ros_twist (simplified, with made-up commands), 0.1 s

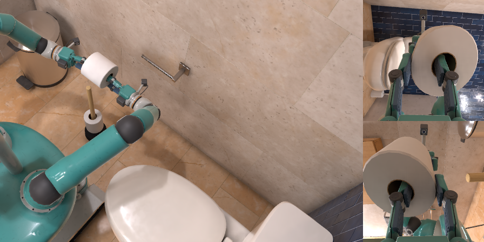R 537 -27 623, 1 100 0, -1 0 -100, 35. L 536 57 624, 25 -97 -1, 3 0 100, 36. Camera -72 -659 2061, 41 18 -89, 60 -79 12

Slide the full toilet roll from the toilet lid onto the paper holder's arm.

right_twist: {linear: {x: 0.000, y: 0.000, z: 0.000}, angular: {x: 0.00, y: 0.00, z: 0.00}}
right_gripper: {position: 0.031}
left_twist: {linear: {x: 0.000, y: 0.000, z: 0.000}, angular: {x: 0.00, y: 0.00, z: 0.00}}
left_gripper: {position: 0.032}
